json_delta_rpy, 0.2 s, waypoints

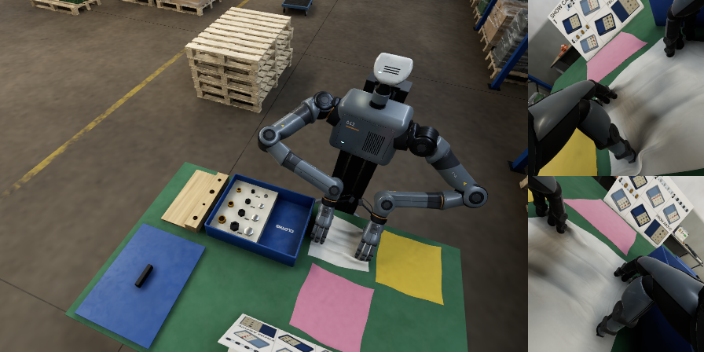R 431 7 855, 2 0 -100, 99 12 2, 95, tips 17 -10 122, 29 102 125, 6 103 124, -18 102 121. L 406 184 855, 1 1 -100, -99 -12 -2, 96, tips 17 12 122, 29 -106 123, 6 -109 124, -18 -107 121. Base. Camera 1148 80 1985, -58 -31 -76, -51 86 3

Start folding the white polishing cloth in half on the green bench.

{"right": {"position": {"x": -0.4, "y": -1.3, "z": -3.1}, "rotation": {"roll": 0.0, "pitch": 0.4, "yaw": 0.0}, "grip": 0.98, "thumb": {"thumb_x": 1.0, "thumb_y": 3.0, "thumb_z": 0.0}, "index": {"index_x": 0.3, "index_y": -0.1, "index_z": 0.0}, "middle": {"middle_x": 0.0, "middle_y": 2.1, "middle_z": 0.1}, "ring": {"ring_x": -0.4, "ring_y": 0.2, "ring_z": 0.0}}, "left": {"position": {"x": -3.2, "y": -0.6, "z": -5.1}, "rotation": {"roll": -0.2, "pitch": 0.6, "yaw": 0.1}, "thumb": {"thumb_x": 0.2, "thumb_y": 2.1, "thumb_z": -1.2}, "index": {"index_x": 0.1, "index_y": -0.1, "index_z": 0.0}, "middle": {"middle_x": 0.0, "middle_y": 8.5, "middle_z": 1.8}, "ring": {"ring_x": -0.2, "ring_y": 0.4, "ring_z": -0.4}}}
